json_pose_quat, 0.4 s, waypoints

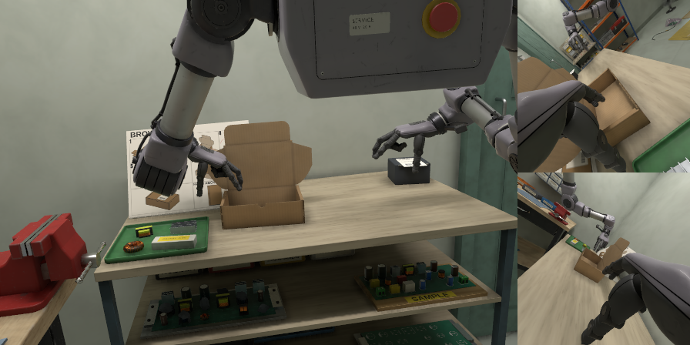R 459 -191 998, 6 41 -91, 14 90 41, 96, tips 15 -12 123, 26 105 124, 5 105 126, -11 39 70, -27 36 69. L 473 317 952, 7 -10 -99, -2 99 -10, 96, tips 15 12 123, 26 -105 124, 5 -106 125, -11 -40 67, -27 -38 60. Base. Camera -587 179 1268, 97 2 -25, 0 -100 -8
{"right": {"position": [0.459, -0.191, 0.998], "rotation": [0.016, 0.077, 0.975, 0.210], "gripper": 0.096, "thumb": [0.015, -0.012, 0.123], "index": [0.026, 0.105, 0.124], "middle": [0.005, 0.105, 0.126], "ring": [-0.011, 0.039, 0.070], "little": [-0.027, 0.036, 0.069]}, "left": {"position": [0.473, 0.317, 0.952], "rotation": [0.036, -0.014, 0.998, -0.050], "gripper": 0.096, "thumb": [0.015, 0.012, 0.123], "index": [0.026, -0.105, 0.124], "middle": [0.005, -0.106, 0.125], "ring": [-0.011, -0.040, 0.067], "little": [-0.027, -0.038, 0.060]}, "base": [0.000, 0.000, 0.000]}

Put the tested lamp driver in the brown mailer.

{"right": {"thumb": [0.016, -0.012, 0.123], "index": [0.026, 0.106, 0.124], "middle": [0.005, 0.106, 0.126], "ring": [-0.011, 0.040, 0.067], "little": [-0.027, 0.037, 0.060]}, "left": {"position": [0.449, 0.338, 0.953], "rotation": [0.029, -0.044, 0.998, -0.038], "gripper": 0.092, "thumb": [0.015, 0.002, 0.124], "index": [0.025, -0.100, 0.125], "middle": [0.005, -0.101, 0.125], "little": [-0.027, -0.038, 0.059]}}
